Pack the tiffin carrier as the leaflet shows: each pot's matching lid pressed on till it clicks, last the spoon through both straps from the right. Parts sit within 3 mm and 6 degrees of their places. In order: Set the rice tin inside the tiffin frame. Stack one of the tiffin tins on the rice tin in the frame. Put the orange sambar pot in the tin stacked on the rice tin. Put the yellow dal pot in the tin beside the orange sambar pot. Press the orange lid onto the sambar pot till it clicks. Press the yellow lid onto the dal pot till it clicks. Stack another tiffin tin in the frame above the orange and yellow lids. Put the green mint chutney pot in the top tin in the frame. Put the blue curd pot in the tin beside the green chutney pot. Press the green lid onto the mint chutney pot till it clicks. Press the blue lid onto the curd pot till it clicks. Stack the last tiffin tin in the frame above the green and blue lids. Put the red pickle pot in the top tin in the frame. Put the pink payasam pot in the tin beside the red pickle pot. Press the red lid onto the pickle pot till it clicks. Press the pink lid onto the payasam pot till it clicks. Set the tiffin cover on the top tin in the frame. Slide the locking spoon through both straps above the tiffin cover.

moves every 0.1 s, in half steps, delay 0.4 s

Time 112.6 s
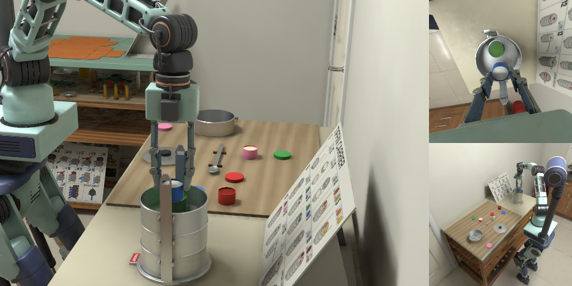C521 R485625521500600493600500494043e419537581

R499544497
R499532502
R500522500
R500516500
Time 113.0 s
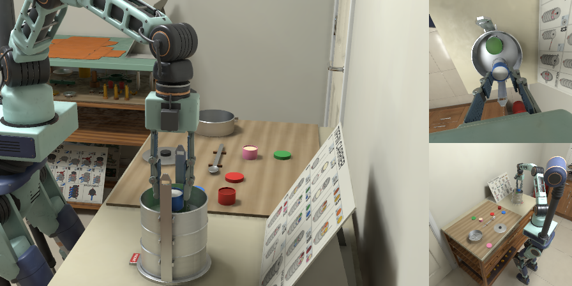C521 R485630518499600494600500494043e421541579

R502510501
hold
hold
R498502499e492500493
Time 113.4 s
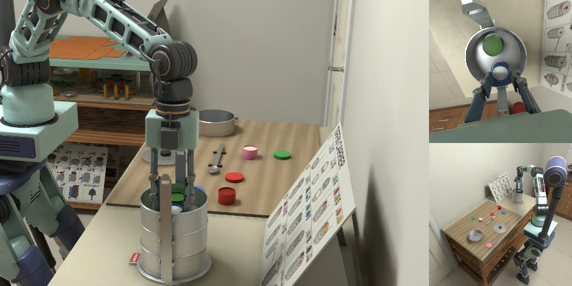C521 R485637517499600493600500494043e421543577

R495502497
R495504497
R497506501
hold
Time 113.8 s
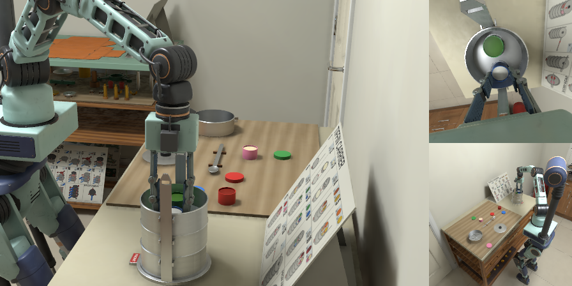C521 R485638518499600493600500494043e421543577

hold
R498504499500500500513
R498500499
hold
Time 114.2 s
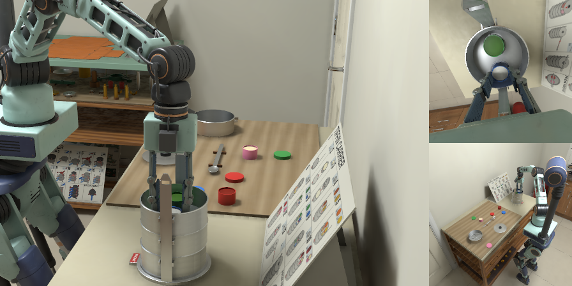C521 R484638517500600493600500494043e420543576

R500494500
R500478500
R501454503
R501426514502500501500
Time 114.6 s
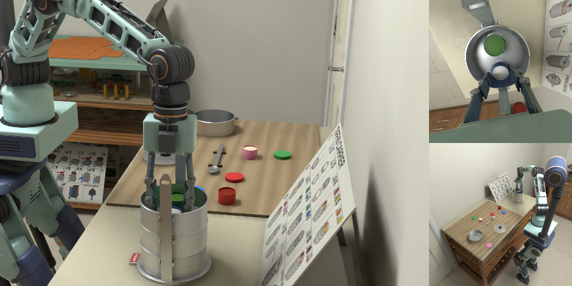C521 R484638517500600493600500494056e420543576

R505406531
R509404561504504500500
R514406589507506500500
R516418604509508501500
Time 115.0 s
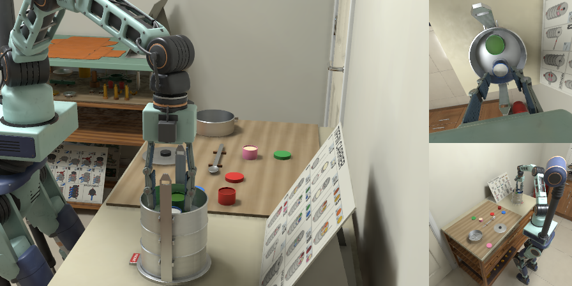C521 R484629518500600493600500494056e419540579

R521426611509508501500
R529448618509508501500
R539470624509508501500
R552502622510508499500
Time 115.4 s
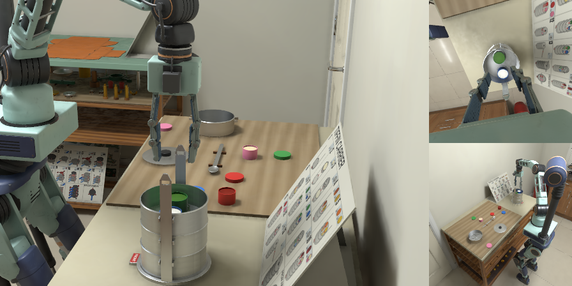C521 R486611532500600496600499491056e417532586

R559526617510508499500
R562540609510506499500
R563546610508506498500
R564550609508508498500
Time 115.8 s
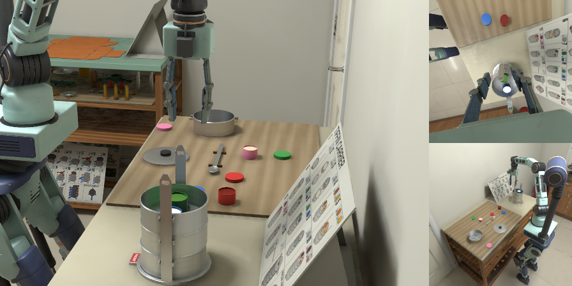C521 R493602558501600502599500485056e415524597

R563550608508508498500
R563548608508508498500
R563548610508508498500
R563546608506508497500
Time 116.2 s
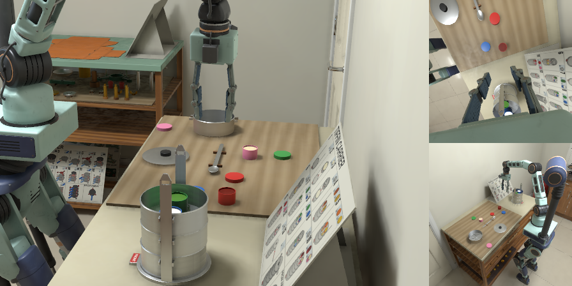C521 R506610583502600508598500479056e421525603

R565548607507508495500
R563548608509506496500
R563548608509506496500
R564548609507508495500
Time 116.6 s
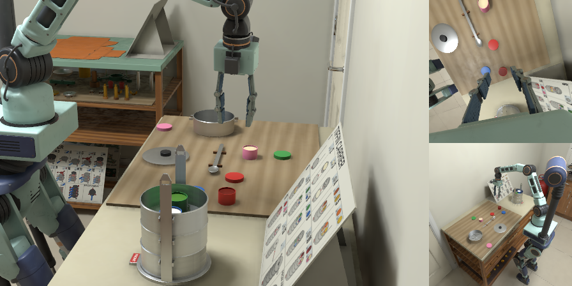C521 R520621607503599514596501473056e431529607

R564548609507508495500
R564548609507508495500
R563548603507508495500
R557544597506506497500
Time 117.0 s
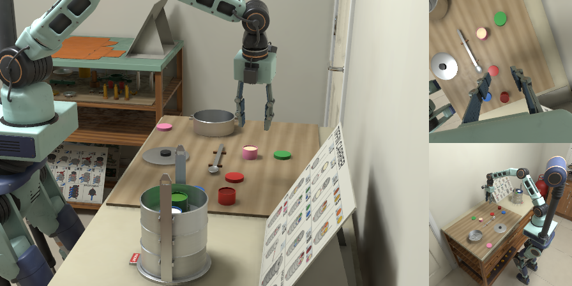C521 R533632631506598519595501468056e443537612

R554540591504504498500
R544530572502502497500
R534524557
R524516535
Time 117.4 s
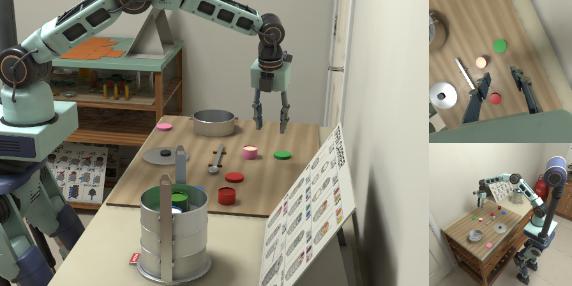C521 R546642654509597524593501463056e455548622

R517512523
hold
hold
R500500500
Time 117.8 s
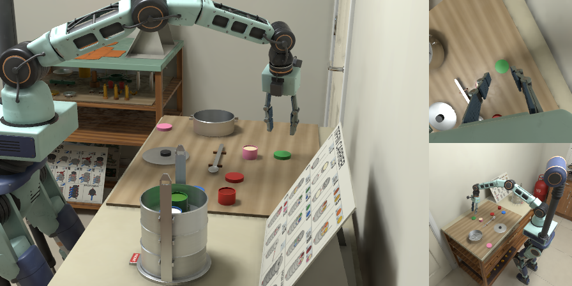C521 R555648669510596525592501462056e464561632

hold
hold
hold
R500518500500500500507
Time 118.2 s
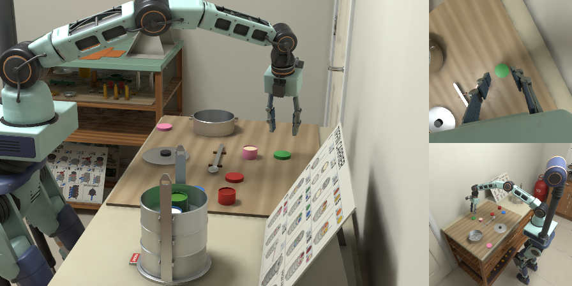C521 R556649671510596525592500462056e465564634

R500538500
R502556501
R502562501
R499556502
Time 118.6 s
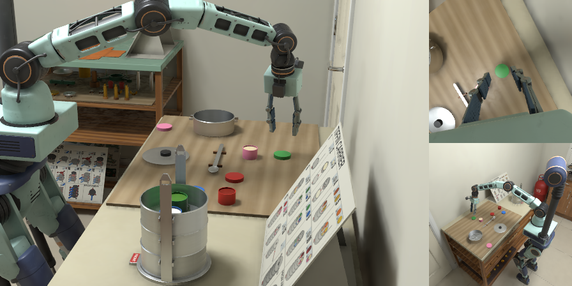C521 R556650672511596525592500462056e465564634

R500542500
R500530500
R502520501
R500512500
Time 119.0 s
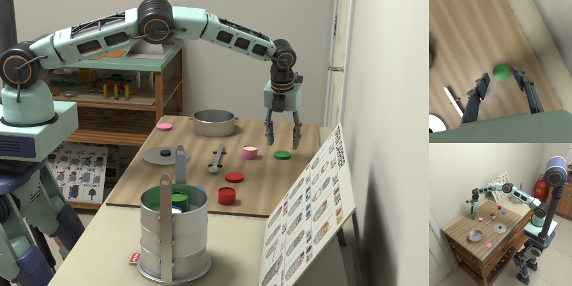C521 R556662672510596525592500462063e467569634

hold
hold
hold
R500498500500500500477
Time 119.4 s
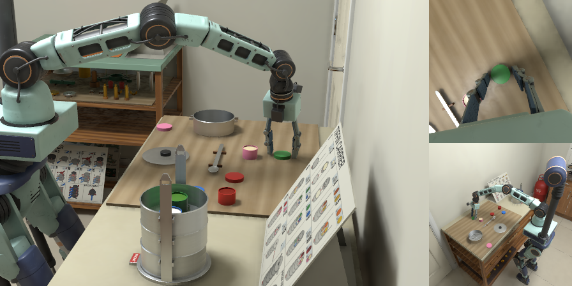C521 R556668672510596525592500462063e468572634

hold
hold
hold
hold
hold
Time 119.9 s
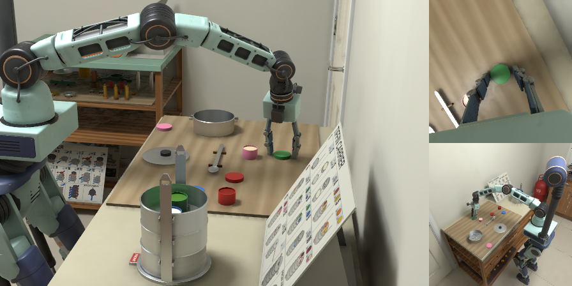C521 R556668672511596525592500462058e468572634

R500498500
R500480500
R498456499
R494428490
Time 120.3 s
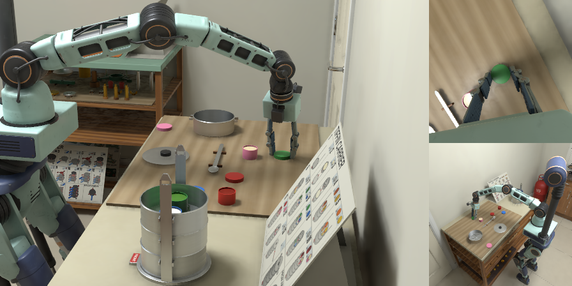C521 R556668672511596525592500462050e468572634

R488410477
R470414444502496501500
R455430414502494501500
R445440395502494501500
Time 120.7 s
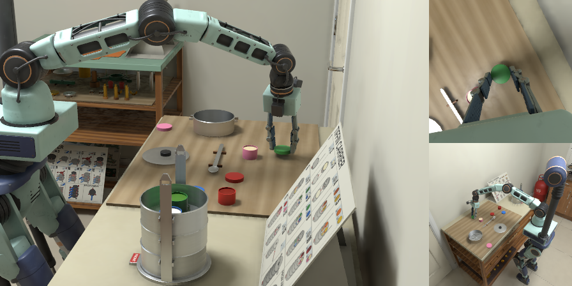C521 R556662672511596525592500462050e467570634

R441448390499494502500
R441452390499494502500
R444454389501494503500
R444452389501494503500e446464441
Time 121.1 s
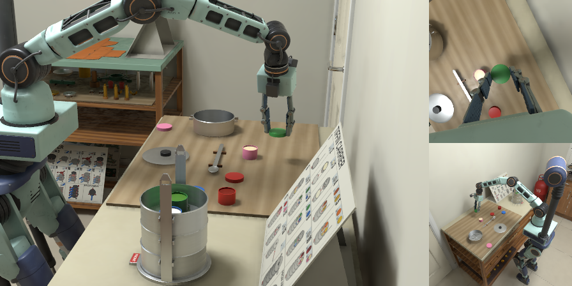C521 R549644658511596526593499464050e460555626

R442452388499494502500
R441452390499494502500
R443452391501494503500
R444452389501494503500
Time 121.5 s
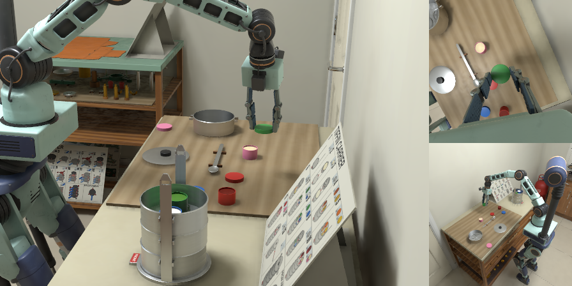C521 R537634634509596526595499468050e448542612

R443454391500494500500
R443452391500494500500
R444452389
R446452390499496502500
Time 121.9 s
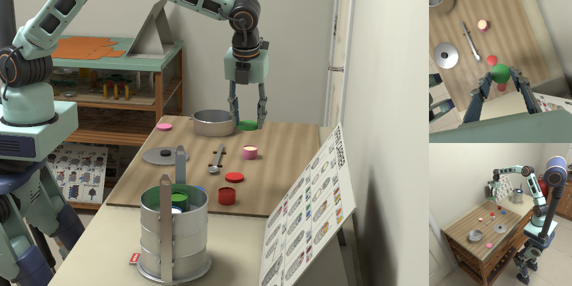C521 R525623609508596527596500472050e436535602

R444452389499494502500
R443452391500494500500
R443454391500494500500
R445454392499494502500
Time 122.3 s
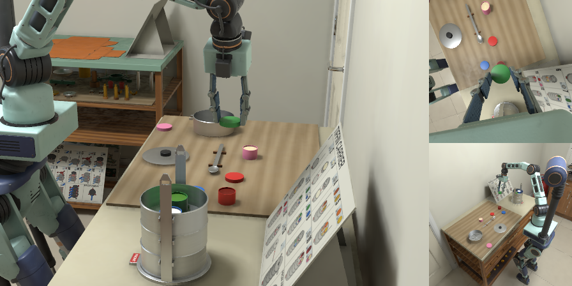C521 R511611582507596527597500476050e425532593

R445454392499494502500
R444462389500494500500
R443480391500496500500
R454530411500496500500
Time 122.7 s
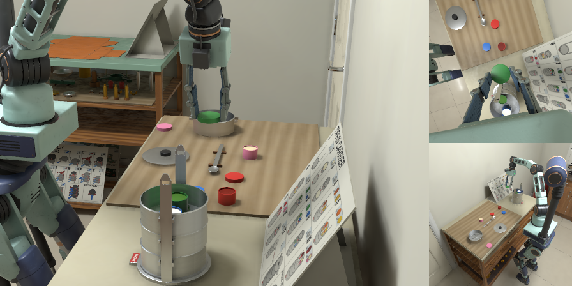C521 R500602561506596527598499480050e421533588

R471580442499494502500
R486600471499496502500
R496594491
R500576500
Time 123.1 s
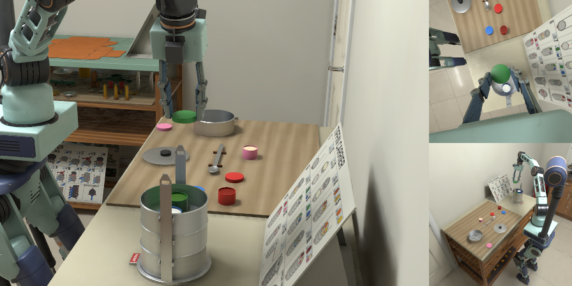C521 R489596538505596527599499484050e421541578

R502560501
R502544501
R500528500500498500500
R500512500
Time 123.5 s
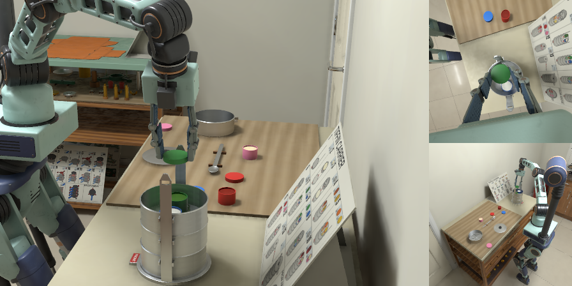C521 R486617532504596528599500486050e419546572

hold
hold
hold
hold
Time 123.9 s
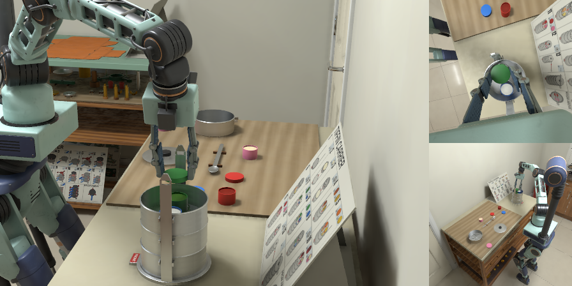C521 R486624532504596528599500487050e419547572

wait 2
R501518503
R501538505
R501546505
R501544503
R499536502
R500528500
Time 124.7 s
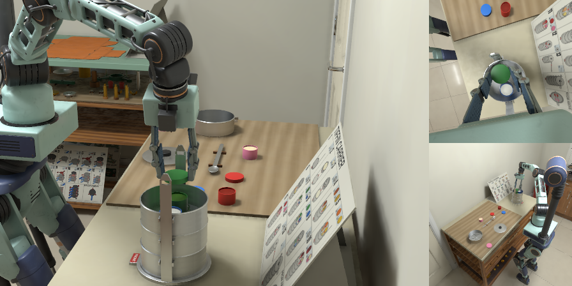C521 R486626532504596528599500487050e419547571

R499522502
R499520502
R499524502
R499530502
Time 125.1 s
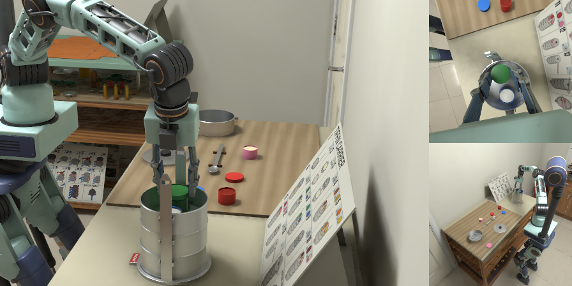C521 R486635533503596528599500487050e419549570

R498528503
hold
hold
R499514502501500503510
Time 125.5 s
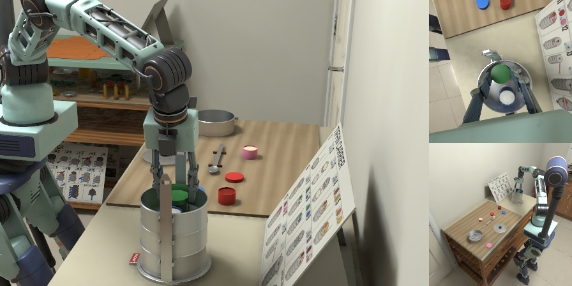C521 R486637533504596527599499487050e419549570

R500502500501500503507
R500500500
R500488500
R500476500
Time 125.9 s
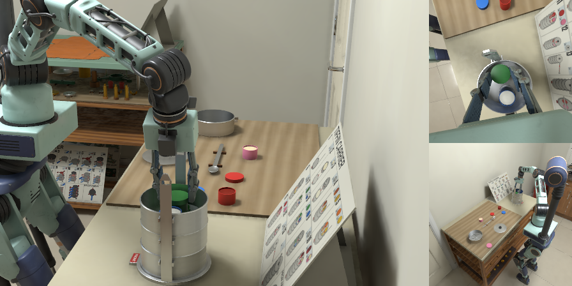C521 R486637533505596527599499487050e419549570

R502458501
R502432504
R501414510497500501500
R502404520495500501500
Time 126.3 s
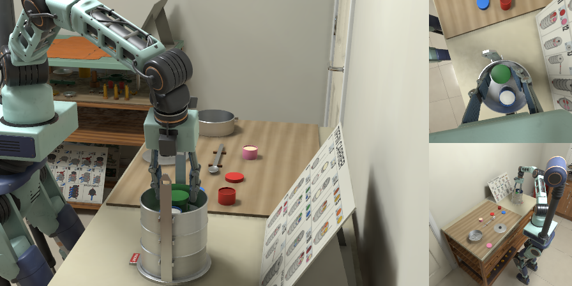C521 R486635533504596528599500487058e419549570

R505402535493500500500
R508418555492500502500
R507440571492500502500
R509486584492500502500
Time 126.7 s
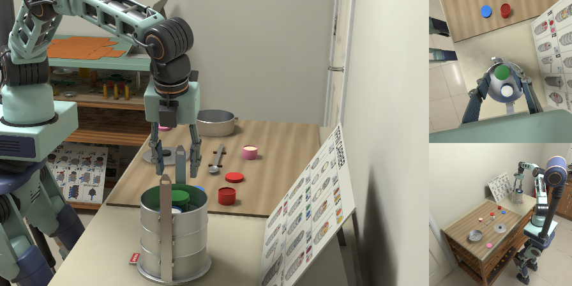C521 R486621535504597526599500486058e418545573

R509528588490498501500e480456551
R509556588490498501500e484466544
R508564583492500502500
R509566581492500502500
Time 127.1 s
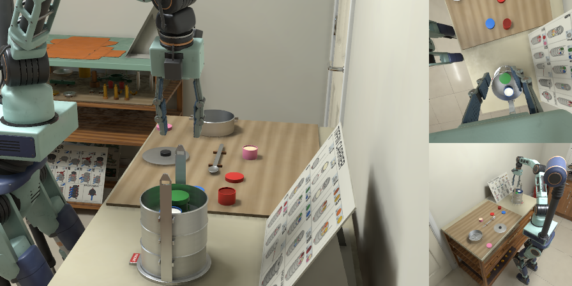C521 R488605547503598519599500486058e415533584

R509566581490500501500
R509566581490500501500
R509566581490500501500
R509566581490500501500
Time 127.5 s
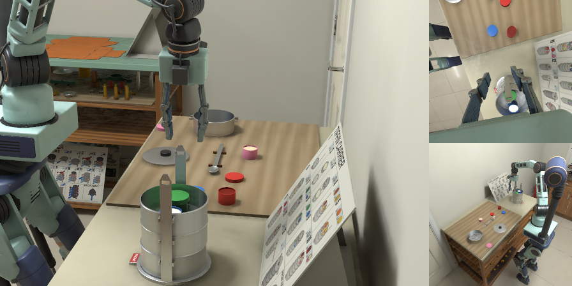C521 R489617566501599512599500487058e412525594

R507564580490500501500
R506562577
R506558573497500501500
R505550563
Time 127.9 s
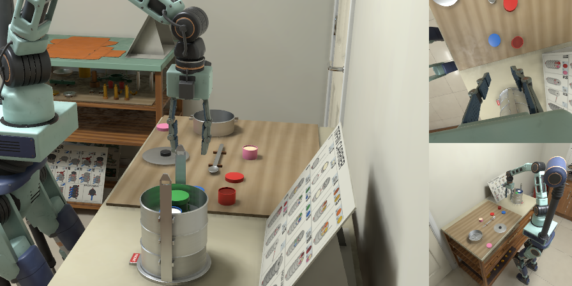C521 R491634586500600504599500487058e416522603

R505540551
R504526533
R502518520
R501508510
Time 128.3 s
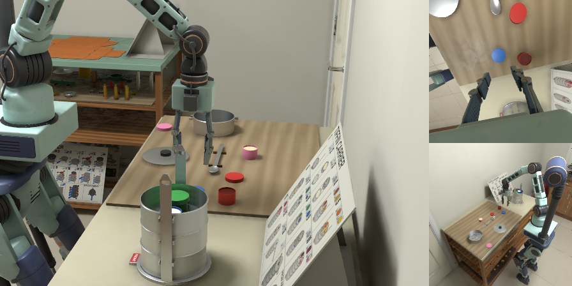C521 R492645601500600500599500487058e421523606

hold
hold
hold
hold
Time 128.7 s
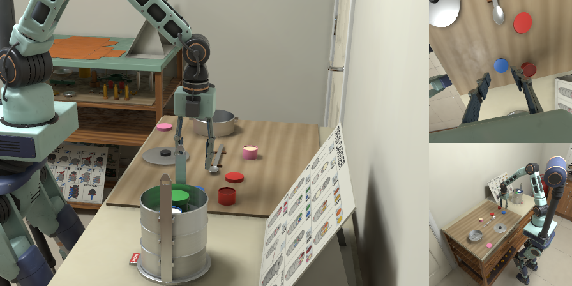C521 R493651607500600500599500487058e425525608

R501518498498500499506
R502538497
R502554497
R502560497
R501554498
R501540498
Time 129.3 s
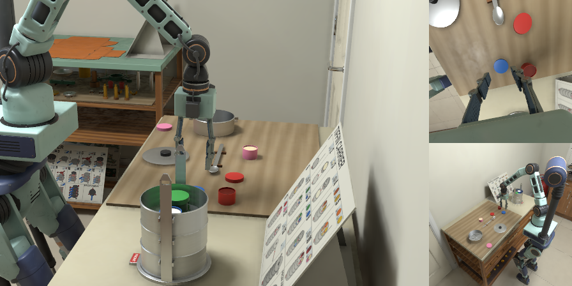C521 R493652607500600500599500487059e426525608

R500530500
R500520500
R500510500
hold
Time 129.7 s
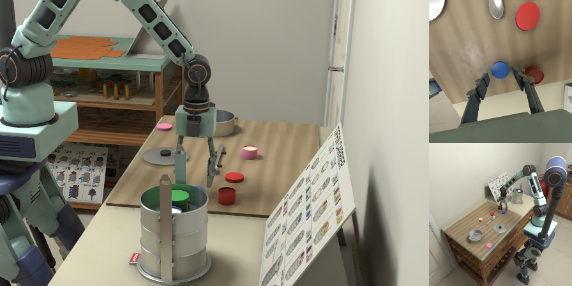C521 R494664607500600500599500487064e432531606

hold
R500500500500500500477
hold
hold
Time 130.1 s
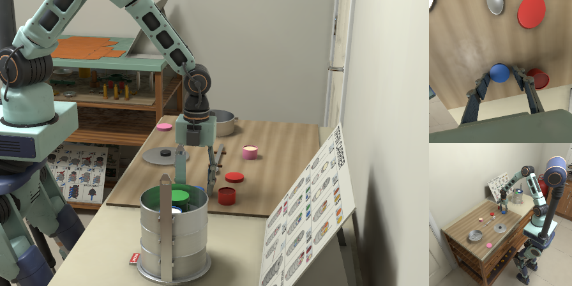C521 R494669607500600500599500487064e435533605

hold
hold
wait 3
R500496500
R500480500
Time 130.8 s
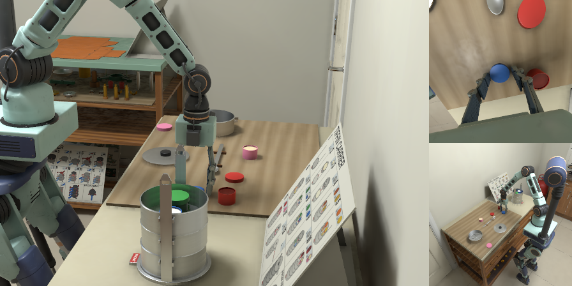C521 R494669607500600500599500487055e435533605

R498460499
R496434495
R491418488
R475422463
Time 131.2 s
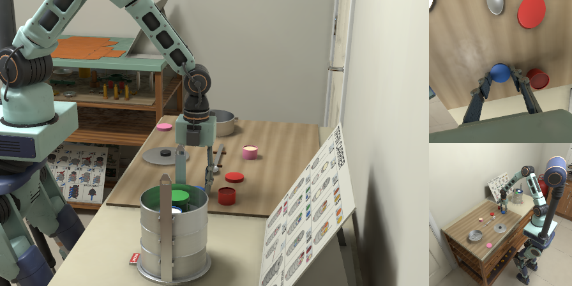C521 R494668607500600500599500487050e435533605

R459436439
R448452426
R446460421502500501500
R446462418
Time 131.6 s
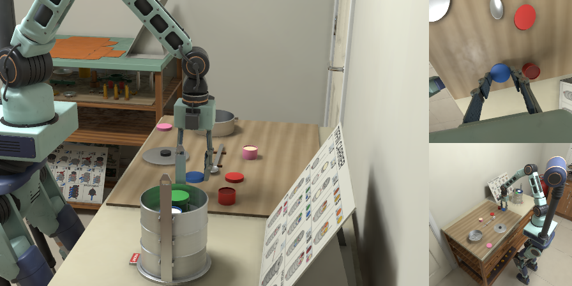C521 R493655605501600500599499487050e427526607

R446462421
R445464420
R445464420
R443464419
